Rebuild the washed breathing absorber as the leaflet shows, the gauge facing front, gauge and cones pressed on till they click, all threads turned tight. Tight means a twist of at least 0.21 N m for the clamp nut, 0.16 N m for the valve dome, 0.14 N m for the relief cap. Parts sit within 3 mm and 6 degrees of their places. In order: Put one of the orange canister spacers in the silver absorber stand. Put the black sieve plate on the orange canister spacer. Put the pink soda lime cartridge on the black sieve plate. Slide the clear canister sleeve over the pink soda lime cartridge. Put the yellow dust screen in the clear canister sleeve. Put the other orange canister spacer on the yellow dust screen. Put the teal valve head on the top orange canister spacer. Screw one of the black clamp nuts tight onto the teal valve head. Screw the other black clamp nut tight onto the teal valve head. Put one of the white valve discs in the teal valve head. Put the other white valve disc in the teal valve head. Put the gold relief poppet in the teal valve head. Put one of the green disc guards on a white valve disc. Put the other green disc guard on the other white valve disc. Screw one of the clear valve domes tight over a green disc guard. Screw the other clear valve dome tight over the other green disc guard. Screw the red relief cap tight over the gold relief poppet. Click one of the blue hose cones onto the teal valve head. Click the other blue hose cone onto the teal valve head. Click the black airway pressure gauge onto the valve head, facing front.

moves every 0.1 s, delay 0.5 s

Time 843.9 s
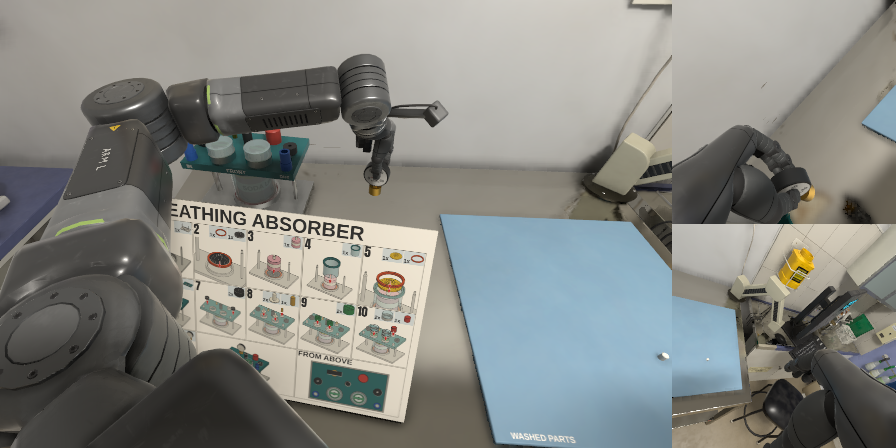C545 R633521233500600500567500574096t515488623i521606624m504606625r487607622l472604602e618535168 L522597380500600500467500406013t516470624i524442625m507441625r490457556l478458551e435554347 E541545

L457487533500498500500
L456486530500497500500
L454485527501497500500
L453486524501497500500e482497489
L450486522t501486496e482497489
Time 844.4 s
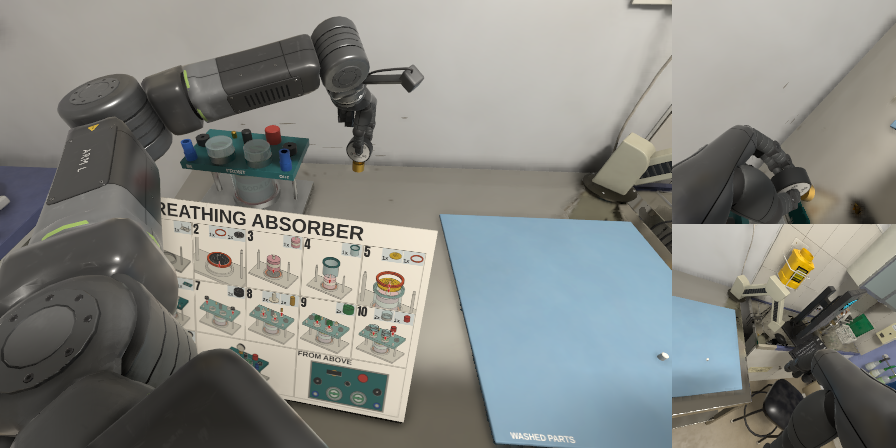C545 R633521233500600500567500574096t515488623i521606624m504606625r487607622l472604602e618535168 L511588392500600500470500405013t516470624i524442625m507441625r490457556l478458551e429553345 E541545

L450486518500498500500e484498489
L449486516500497500500
L449485515500497500500
L449485515500497500500
L449486514
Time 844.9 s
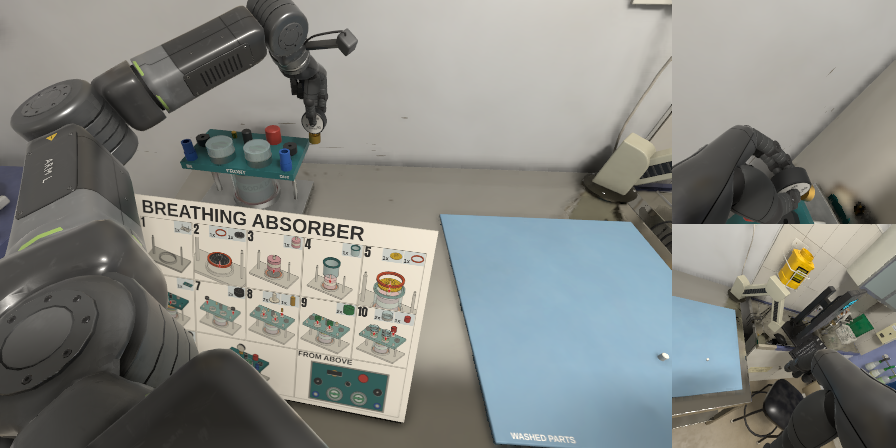C545 R633521233500600500567500574096t515488623i521606624m504606625r487607622l472604602e618535168 L488581409500600500474500403013t516470624i524442625m507441625r490457556l478458551e419553340 E541545

L453490513501498501500
L457498512501498501500
L468512509500498500500
L479525506500499500500
L490527502
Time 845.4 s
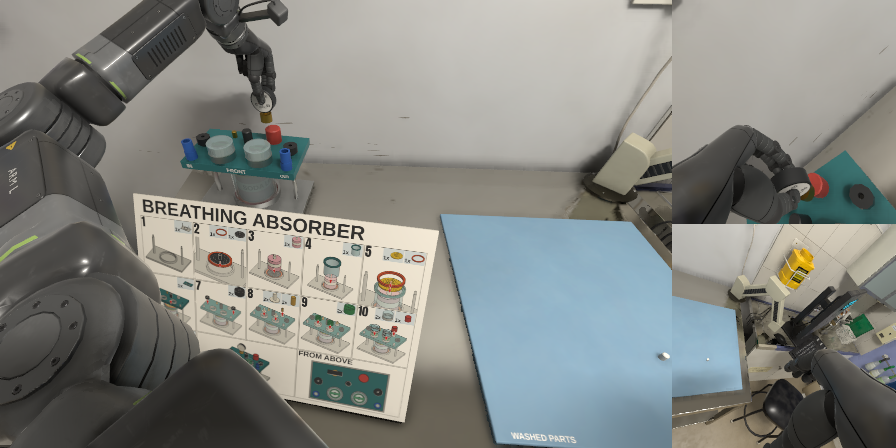C545 R633520233500600500567500574096t515488623i521606624m504606625r487607622l472604602e618534168 L460574418501600499479500402013t516470624i524442625m507441625r490457556l478458551e412552335 E541545

L497521500
L501510499
L502502499
hold
hold
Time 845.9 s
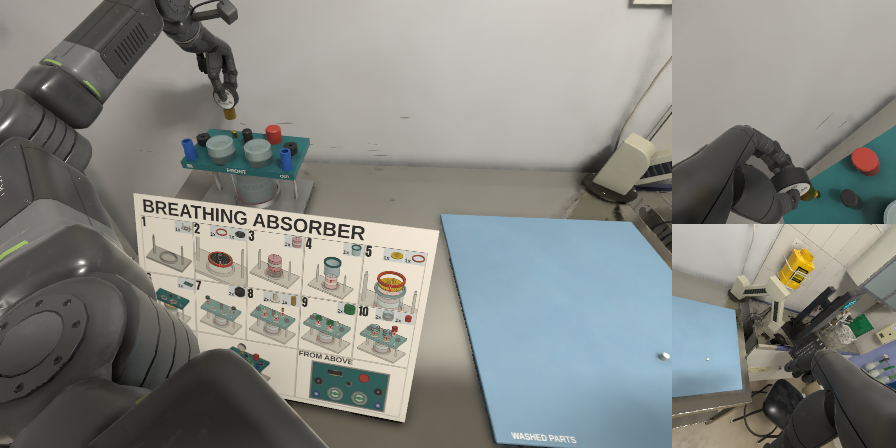C545 R633520233500600500567500574096t515488623i521606624m504606625r487607622l472604602e618534168 L440577425501600500481500402013t516470624i524442625m507441625r490457556l478458551e408553332 E541545

hold
hold
L502498499
hold
hold
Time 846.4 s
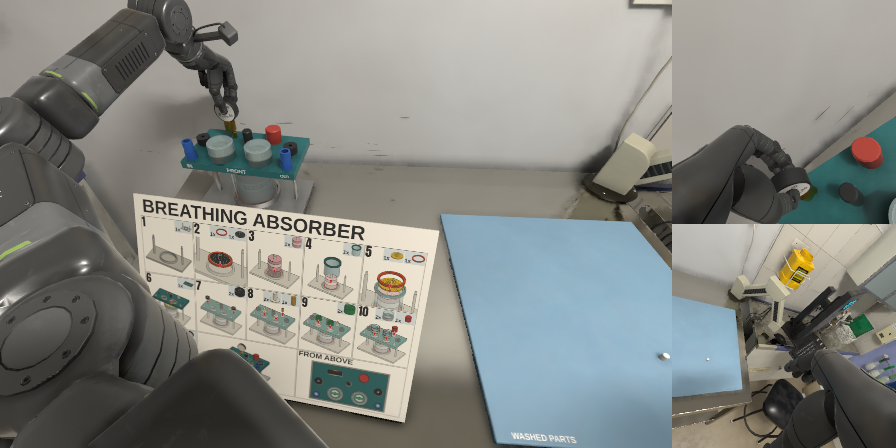C545 R633520233500600500567500574096t515488623i521606624m504606625r487607622l472604602e618534168 L439584425501600500481500402013t516470624i524442625m507441625r490457556l478458551e407554331 E541545

L502498499
hold
L501498499
L501499500500499500500
L501501501500498499500
L502503501500498499500t500486496i499507498m499505498
L502504501500497500500
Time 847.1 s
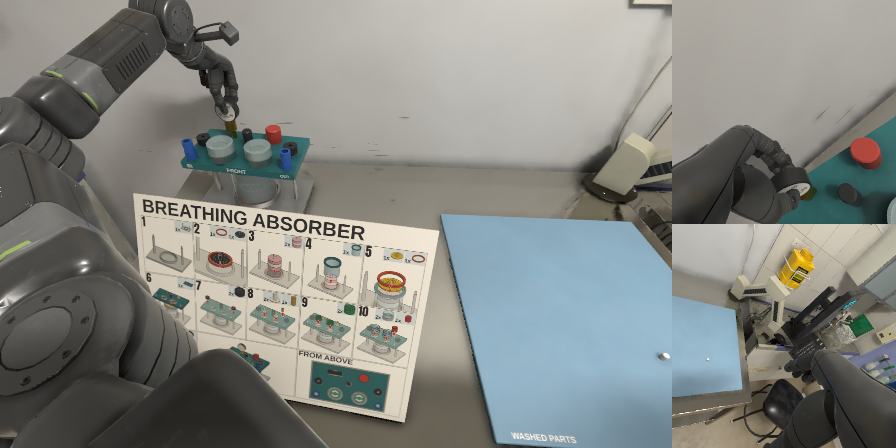C545 R633520233500600500567500574096t515488623i521606624m504606625r487607622l472604602e618534168 L440583425501600500481500402013t516470624i524442625m507441625r490457556l478458551e407554331 E541545

L502503501500498500500
L501503500
L501504499
L501504499
L501504499
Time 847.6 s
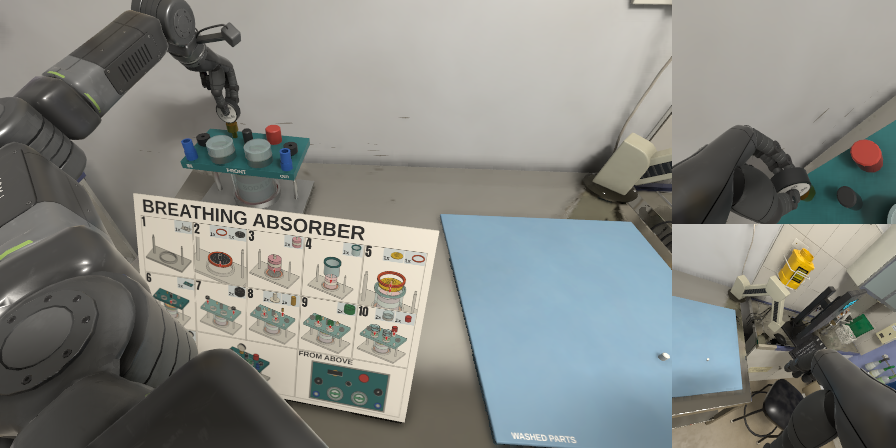C545 R633520233500600500567500574096t515488623i521606624m504606625r487607622l472604602e618534168 L440585425501600500484500401013t515470624i524442625m506441625r490457556l478458551e407554331 E541545

L500504499
L500503499
L501503499
L501503499
L500498500
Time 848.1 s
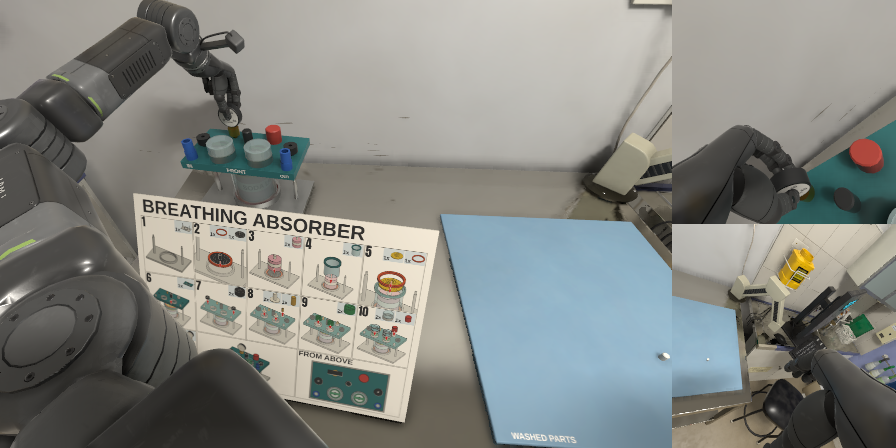C545 R633520233500600500567500574096t515488623i521606624m504606625r487607622l472604602e618534168 L440588426502600500485500401013t515470624i524442626m506441625r490457556l478458551e407555331 E541545

hold
hold
hold
hold
hold
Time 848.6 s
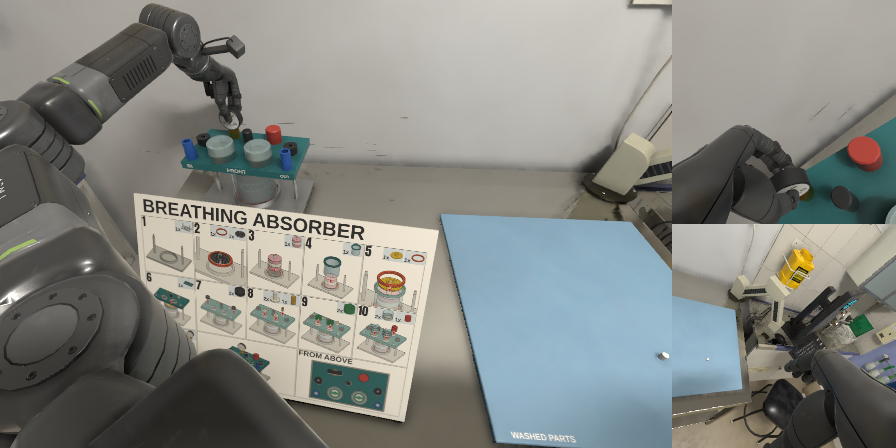C545 R633520233500600500567500574096t515488623i521606624m504606625r487607622l472604602e618534169 L440589426502600500485500401013t515470624i524442626m506441625r490457556l478458551e406555331 E541545

Lt503481494i498509496m500508496
Lt505467486i497517493m499515492r500500501l501501501
Lt507455475i495523489m498521488
Lt507455474i495524488
Lt507455474i493524488m498523487r500500499l500499500
Li494525488
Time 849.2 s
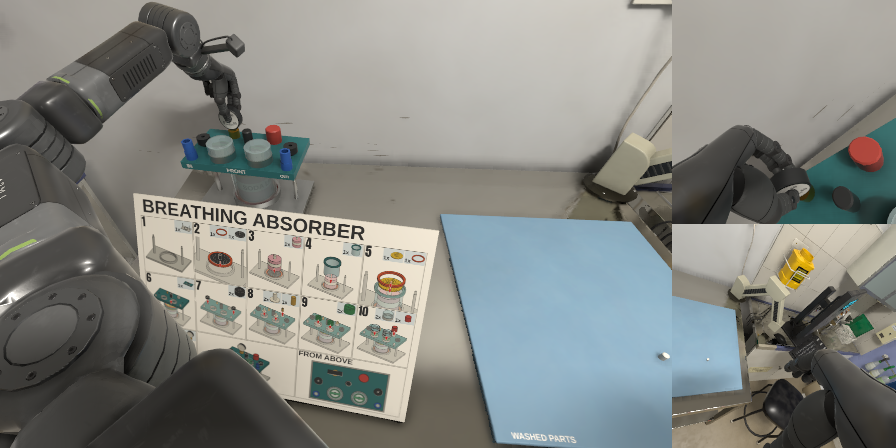C545 R633520233500600500567500574096t515488623i521606624m504606625r487607622l472604602e618534168 L440589426502600500485500401013t515470624i524442626m506441625r490457556l478458551e407555331 E541545

Ll500499499
hold
hold
L500501499
L500503499
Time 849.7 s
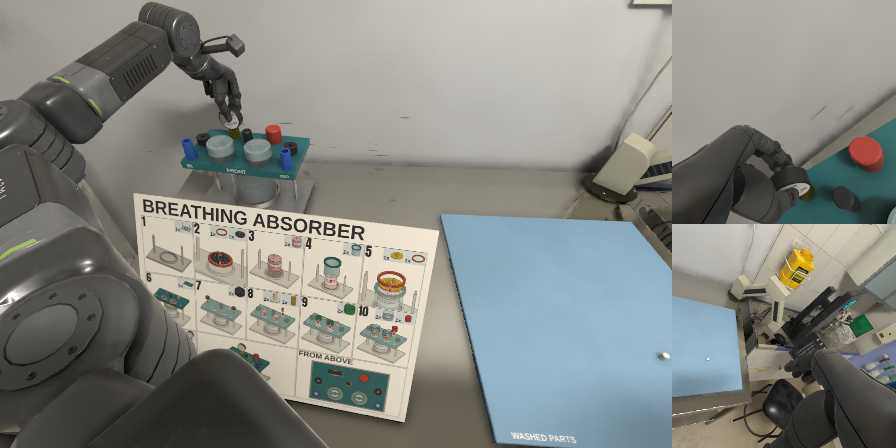C545 R633520233500600500567500574096t515488623i521606624m504606625r487607622l472604602e618534168 L440589426502600500485500401011t515468624i525443625m507441625r490457557l478459551e407555331 E541545

L500505499
L500507500
L500509500
L500511500
L499513501
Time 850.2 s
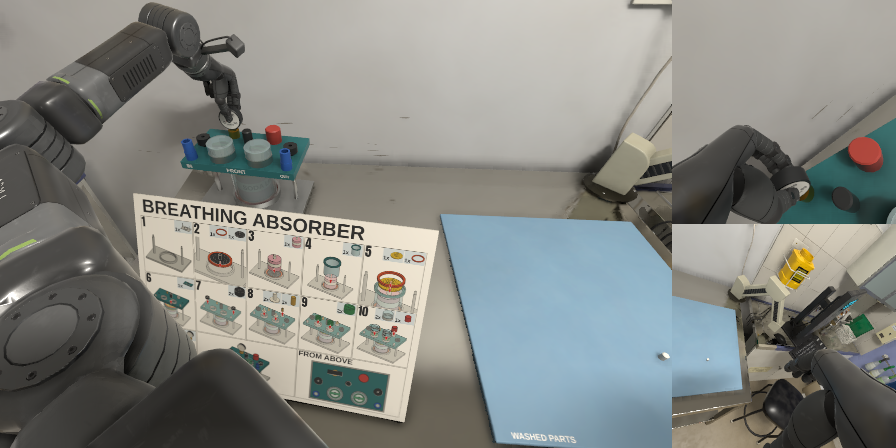C545 R633520233500600500567500574096t515488623i521606624m504606625r487607622l472604602e618534168 L440589426502600500485500401011t516468624i523442626m505442625r490457556l478458551e406555331 E541545

L499515501
L499517501
L498519501
L498520501
L498522501
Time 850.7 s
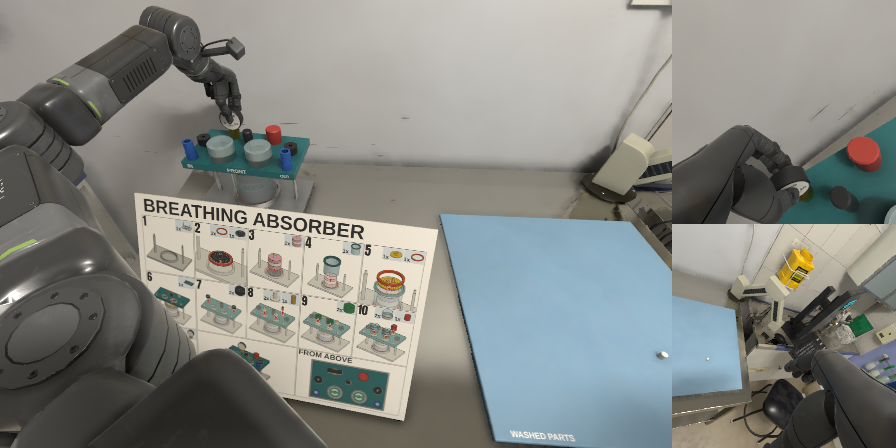C545 R633520233500600500567500574096t515488623i521606624m504606625r487607622l472604602e618535169 L441589426502600501485502401011t516468624i523442626m505442624r490457556l478458551e406555331 E541545

L498524501
L498526501
L499502504499500500500
hold
hold
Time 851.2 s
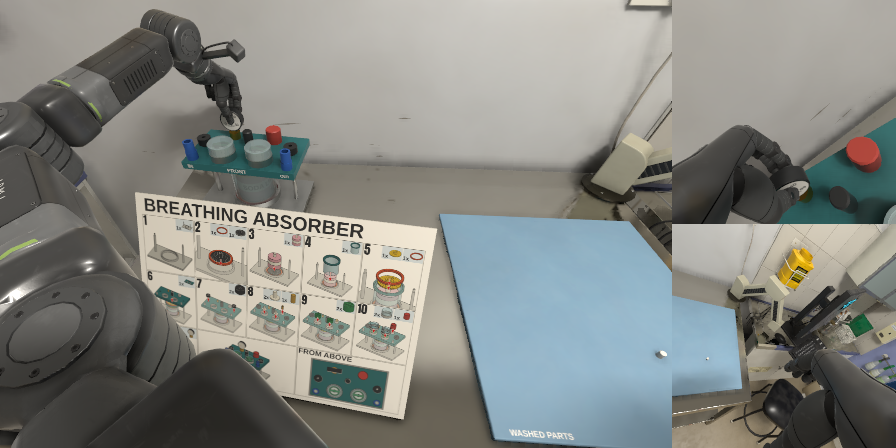C544 R633521233500600501567500574096t515488623i521606624m504606625r487607622l472604602e618535170 L441590427503600502485503401011t516468623i523442626m505442624r490457556l478458551e406555332 E541545

Lt506453474i497523489m499519490
hold
hold
Li497524488m498520488
L501503503
